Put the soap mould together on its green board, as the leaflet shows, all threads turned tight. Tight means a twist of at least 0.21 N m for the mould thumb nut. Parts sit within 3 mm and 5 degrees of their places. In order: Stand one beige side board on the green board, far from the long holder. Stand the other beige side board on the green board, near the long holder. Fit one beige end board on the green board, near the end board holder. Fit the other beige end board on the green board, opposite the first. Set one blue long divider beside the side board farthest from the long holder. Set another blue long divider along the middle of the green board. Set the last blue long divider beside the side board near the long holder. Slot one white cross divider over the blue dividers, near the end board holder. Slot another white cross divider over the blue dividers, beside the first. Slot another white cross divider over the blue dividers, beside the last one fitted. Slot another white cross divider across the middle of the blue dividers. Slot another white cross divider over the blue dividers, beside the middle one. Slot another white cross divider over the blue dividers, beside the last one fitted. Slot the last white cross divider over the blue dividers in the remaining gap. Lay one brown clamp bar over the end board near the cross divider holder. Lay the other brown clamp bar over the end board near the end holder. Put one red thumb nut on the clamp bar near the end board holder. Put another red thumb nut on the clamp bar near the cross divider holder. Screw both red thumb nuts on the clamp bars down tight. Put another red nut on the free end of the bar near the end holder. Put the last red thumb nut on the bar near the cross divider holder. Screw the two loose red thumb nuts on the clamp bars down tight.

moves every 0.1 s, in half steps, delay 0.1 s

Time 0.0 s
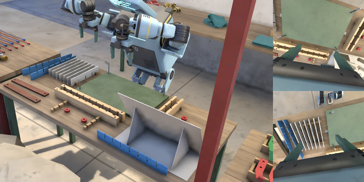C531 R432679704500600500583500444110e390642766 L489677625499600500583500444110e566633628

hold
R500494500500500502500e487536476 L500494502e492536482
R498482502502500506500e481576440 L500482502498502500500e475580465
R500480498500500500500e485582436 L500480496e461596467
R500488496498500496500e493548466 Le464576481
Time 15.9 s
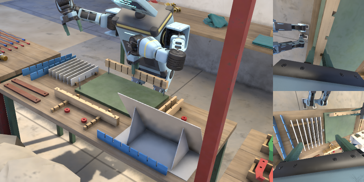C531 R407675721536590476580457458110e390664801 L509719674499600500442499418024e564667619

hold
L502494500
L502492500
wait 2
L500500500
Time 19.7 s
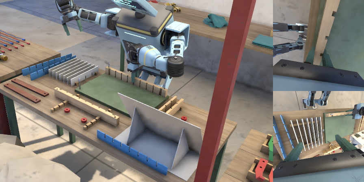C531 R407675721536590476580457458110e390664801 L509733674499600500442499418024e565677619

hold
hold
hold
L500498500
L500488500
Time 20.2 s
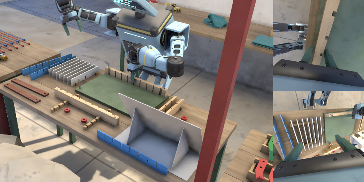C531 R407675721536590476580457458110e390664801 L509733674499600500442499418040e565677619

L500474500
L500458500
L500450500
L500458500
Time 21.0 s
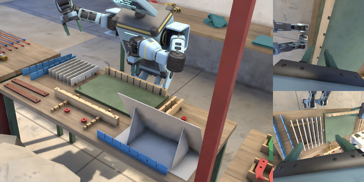C531 R407675721536590476580457458110e390664801 L509721674499600500442499418040e564670619

hold
hold
B508498497
B519495493
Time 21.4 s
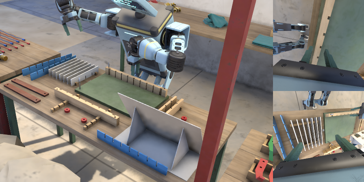C531 R407675721535590475580457458110e390664801 L509721674499600500442499419040e563670618

B527493490
B525494491
hold
hold
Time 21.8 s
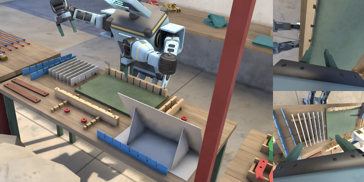C531 R397676716536590475579457456110e384664797 L498721667499600501440500420040e553670611

hold
hold
hold
hold
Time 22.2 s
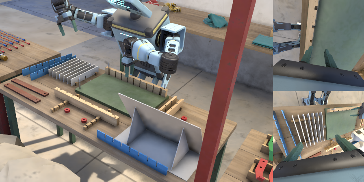C531 R399675717535590475579457456110e384664798 L500721668499600500440500420040e553670612

hold
hold
L486502482500500500508
L467504463
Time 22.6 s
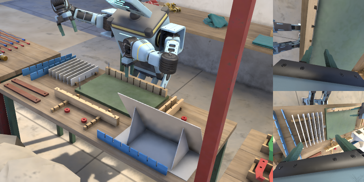C531 R399675718535590475579457456110e384664798 L500721668499600500440499420040e553670611

L449504443
L434504429
L428506422500498500500
L426506420e480498502
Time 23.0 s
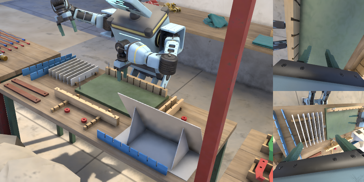C531 R399675717535590475579457456110e384664798 L486722652500600500441500419048e552671612

L426506420e472496505
L426506420e466498507
L426506418
L426504418
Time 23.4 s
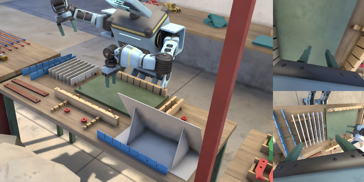C531 R399675717535590475579457456110e384664798 L470724634500600501441500419048e544671613

L426504420500498502500
L426506420
L428506424e435494526
L430504426
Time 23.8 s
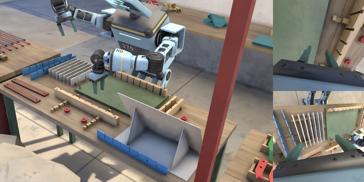C531 R399675717535590475579457456110e384664798 L456725618500600501442501419048e535672616

L434502431498498502500
L441504439
L455502453
L467500467
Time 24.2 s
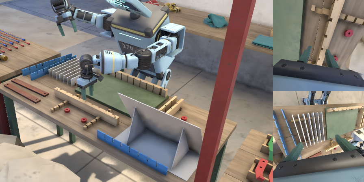C531 R399675717535590475579457456110e384664798 L442727603500600501442501418048e516671627

L480500480
hold
L498500498498500500500
hold
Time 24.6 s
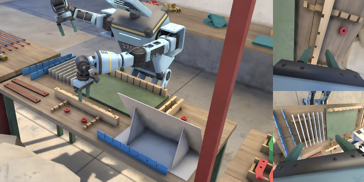C531 R399675717535590475579457456110e384664798 L440727600500600500442500418048e511671630

hold
hold
hold
L502514504
L504528506
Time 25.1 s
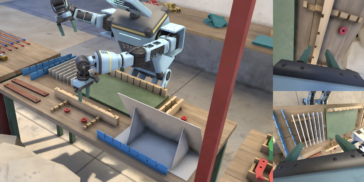C531 R399675718535590475579457456110e384664798 L440728601500600500442500418048e511671630

L502540504
L500540500
L500534500
L500526500
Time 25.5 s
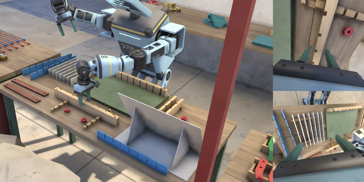C531 R399675717535590475579457456110e384664798 L440735601500600500442500418048e512675630

L500514500
hold
hold
L500500500500500500460
L500500500500500500460
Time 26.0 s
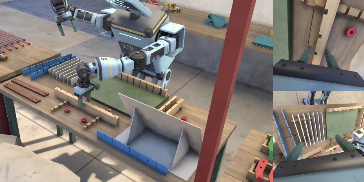C531 R399675717535590475579457456110e384664798 L440738601500600500442500418048e512677630

L500500500500500500460
hold
hold
hold
L500488500
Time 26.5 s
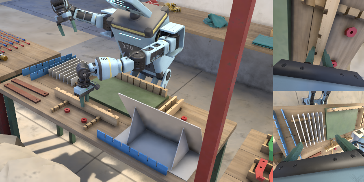C531 R399675717535590475579457456110e384664798 L440738601500600500442500418024e511677630

L500468500
L500448500
L500434500e504462494
L502430500e504458496
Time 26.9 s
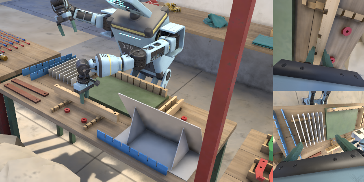C531 R399675717535590475579457456110e384664798 L440728601500600500442500418024e512672629

L504430502e508462496
L510432506e516466490
L518438510e524468481
L530440517
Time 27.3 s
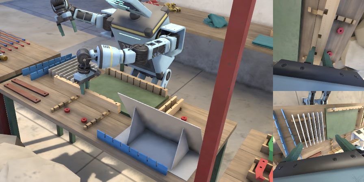C531 R399675717535590475579457456110e384664798 L442716602500600500442500418024e514666628

L545444525
L561458533
L577478542
L579490544
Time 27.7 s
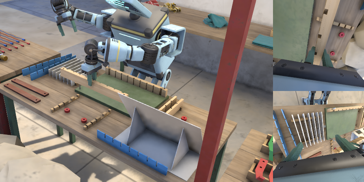C531 R399675717535590475579457456110e384664797 L453705608499600499443499418024e526661620

L569502540e567500474
L553508533
L541514525
L532522519
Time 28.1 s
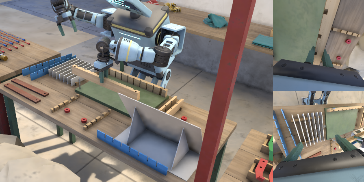C531 R399675717535590475579457456110e384663798 L466706616499600500442499418024e542661614

L520522512
L510520506
L504510504
hold
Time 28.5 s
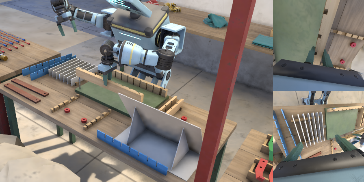C531 R399675717535590475579457456110e384664798 L471711618500600500442500418024e547665613

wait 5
L500498500
L500502500
L502506502
L502508502
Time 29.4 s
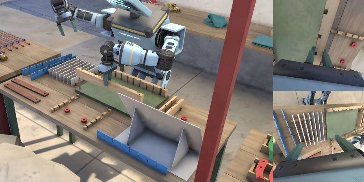C531 R399675717535590475579457456110e384664798 L470711618499600500442500418024e547665613

L500508500
L500510500
L500510500
L500508500
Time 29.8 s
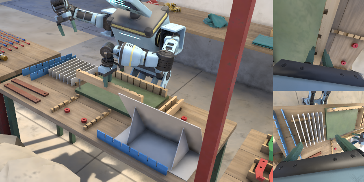C531 R399675717535590475579457456110e384664798 L471714619499600500442500418024e548666613

L500508500
L500510500
L500510500
L500508502
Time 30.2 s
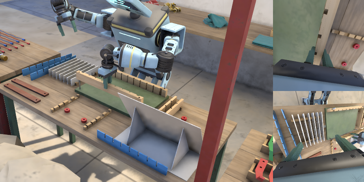C531 R399675717535590475579457456110e384664798 L471716618499600500442500418024e548668613

L500508502
L500508500
L502510500
L502510500
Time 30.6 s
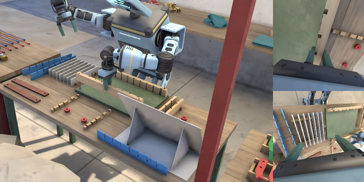C531 R399675717535590475579457456110e384664798 L471719619499600500442500418024e548669613

L500508500
L498506500
L500508500
L500510502
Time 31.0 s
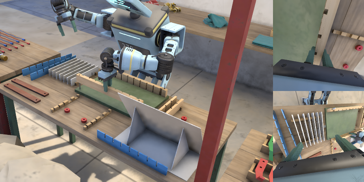C531 R399675717535590475579457456110e384664798 L471721619500600500442500418024e548670613

L500510502
L500508500
L500508500
L500508500
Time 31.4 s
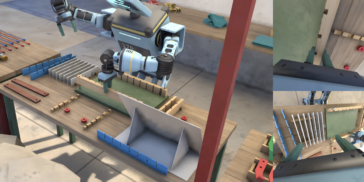C531 R399675717535590475579457456110e384664798 L471724619499600500442500418024e548672613

L500508500
L500508500e502498498
L500510500e502498498
L500508500
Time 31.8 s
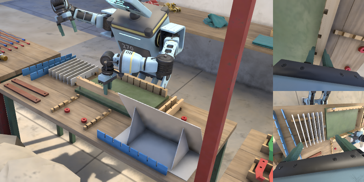C531 R399676717535590475579457456110e384664798 L471727619500600500442500418024e548672612

L500506500
L500510502
L500510500
L500510500
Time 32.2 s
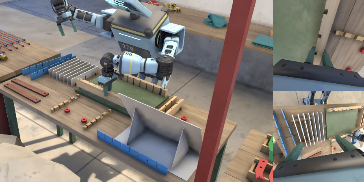C531 R399675717535590475579457456110e384664798 L471729619499600500442500418024e548673612

L500508500
L500508500
L500508500
L500510502
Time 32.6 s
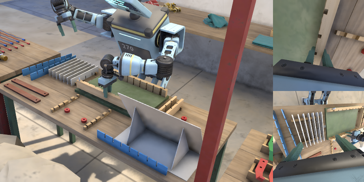C531 R399675717535590475579457456110e384664798 L471732619499600500442500418024e548675612

L500510502
L500508500
L500506500
hold
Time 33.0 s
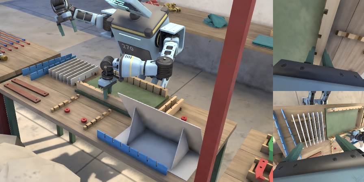C531 R399675717535590475579457456110e384664798 L471734619499600500442500418024e548676613

hold
L500498500
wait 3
L500500500500500500516
hold
hold
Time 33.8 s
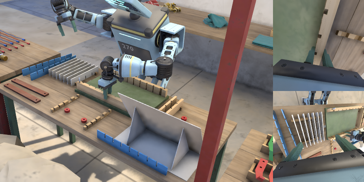C531 R399675717535590475579457456110e384664798 L471734619499600500442500418030e548676613

hold
L500494500
L500474500
L506458498500502500487
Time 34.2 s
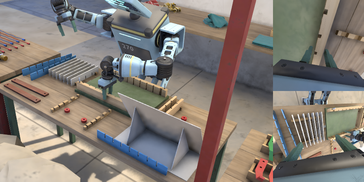C531 R399675717535590475579457456110e384664798 L471733619500600500442500418040e548676613

L524452493500512500500
L550458487500524500500
L584476478500540500500
L609494471502554500500e608494494
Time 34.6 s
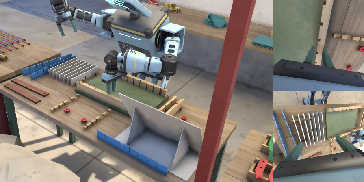C531 R399675718535590475579457456110e384664798 L481723616499600500428499430027e559672611

L619500469502558500500e620492501
L621500469500560498500
L621500471500560498500
L621500469502560500500
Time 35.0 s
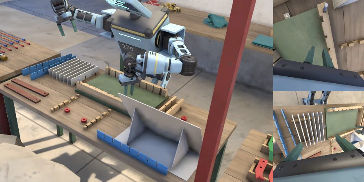C531 R399675717535590475579457456110e384665797 L505723610500600500407500463027e579671612

L621502469502560500500
L619502469500560500500
L619500469500560500500e599490554
L619498469500558500500
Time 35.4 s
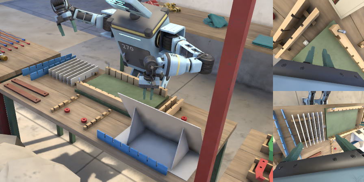C531 R399675717535590475579457456110e384665797 L532723603499600500400499508027e604671621

L615500469500558500500
L605502472500556500500
L582502478500546500500
L554506487500534498500
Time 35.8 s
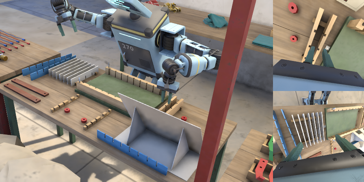C531 R399675717535590475579457456110e384664798 L556723597499600500412499548027e622670634

L532514491498518498500
L520518494
L510512498500500500500
hold
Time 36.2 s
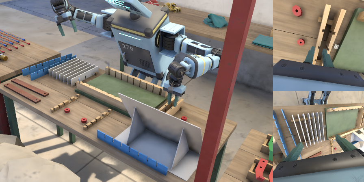C531 R399675717535590475579457456110e384664798 L563726595500600499418500558027e627669639

L500500500
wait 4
L500514500
L502530500
L502538500
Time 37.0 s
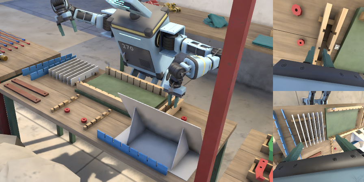C531 R399675717535590475579457456110e384664798 L563729595500600500418500558027e627670639

L500538500
L500534500
L500526500
L500512500
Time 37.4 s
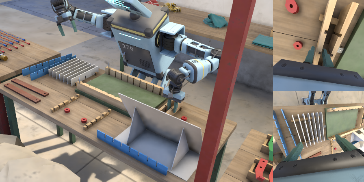C531 R399675717535590475579457456110e384664798 L563736595500600500418500558027e627671638

hold
hold
L500500500500500500473
hold
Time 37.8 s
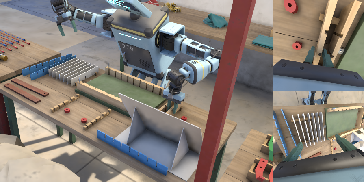C531 R399675717535590475579457456110e384664798 L563737595500600500418500558018e627671638

hold
hold
L500490500
L500472500
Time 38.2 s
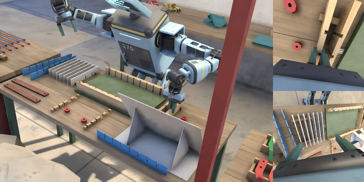C531 R399675717535590475579457456110e384664798 L563737595500600500418500558013e627671638

L498454500
L500442500
L500436500
L500436500
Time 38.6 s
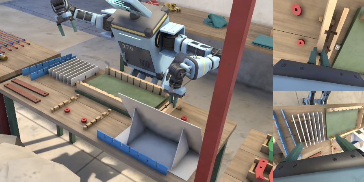C531 R399675717535590475579457456110e384664798 L563724595500600499418500558013e627669639

L498438500
L498438500
L490444508
L472454519
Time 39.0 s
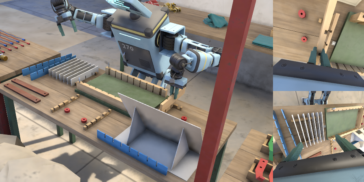C531 R399675717535590475579457456110e384664798 L563712595500600499418500558013e627668638

L451468533
L431486548e469494469
L421496556e463492465
L419500558e457492461
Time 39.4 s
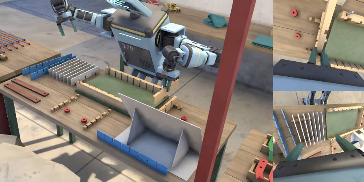C531 R399675717535590475579457456110e384664798 L551707603500600499418500558013e622667633

L425502552
L437502543
L455510531
L470524521
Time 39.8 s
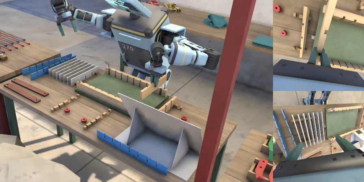C531 R399675717535590475579457456110e384664797 L535707614500600500418500558013e612666625

L482534512
L492538506
L498536502
L500532500
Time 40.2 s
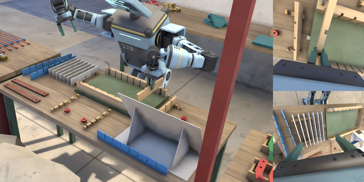C531 R399675717535590475579457456110e384664797 L532715617500600500418500558013e609668623

L502522498
L500508500
hold
L500500500
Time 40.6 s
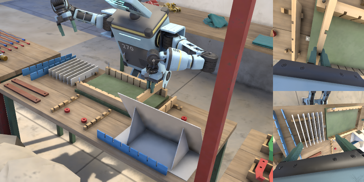C531 R399675717535590475579457456110e384664798 L532719617499600500418500558013e609670623

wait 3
L500500500
L502504500500502500500
L502508502
L500510502
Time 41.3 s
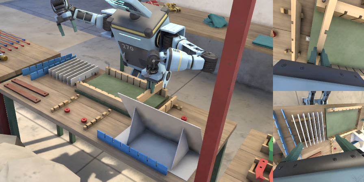C531 R399675717535590475579457456110e384664798 L532720617500600500419500558013e609670624

L500510500
L500510500
L500510500
L500510500
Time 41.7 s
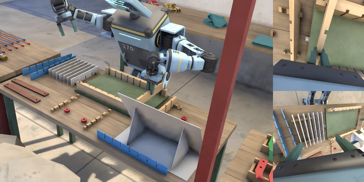C531 R399675717535590475579457456110e384664798 L532722617499600500419500558013e609671624

L500512500
L500512500
L500510500
L500510500
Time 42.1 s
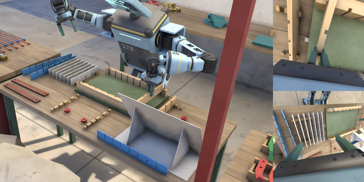C531 R399675717535590475579457456110e384664798 L532725617500600500419500558013e609672624

L500510500
L500510500
L500510500
L500510500
